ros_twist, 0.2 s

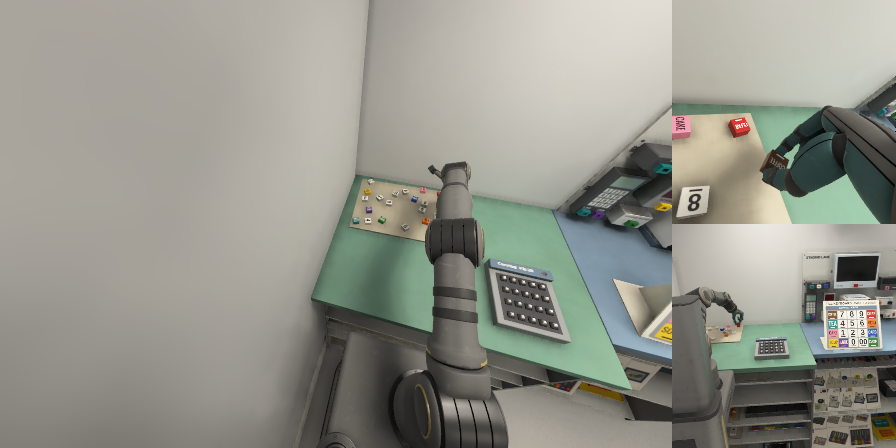R 706 -65 62, 17 13 -98, 63 -78 0, 8, tips 12 24 104, 14 52 105, 5 37 58. Base. Camera 15 178 638, 62 17 -77, 26 -97 0

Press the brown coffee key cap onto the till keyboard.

twist: {linear: {x: -0.154, y: -0.083, z: 0.064}, angular: {x: -0.03, y: -0.01, z: -1.23}}
gripper: {position: 0.000}
thumb: {thumb_x: 0.000, thumb_y: 0.000, thumb_z: 0.000}
index: {index_x: 0.000, index_y: 0.000, index_z: 0.000}
middle: {middle_x: 0.000, middle_y: 0.000, middle_z: -0.008}
cmd_vel: {linear: {x: 0.000, y: 0.000}, angular: {z: 0.00}}
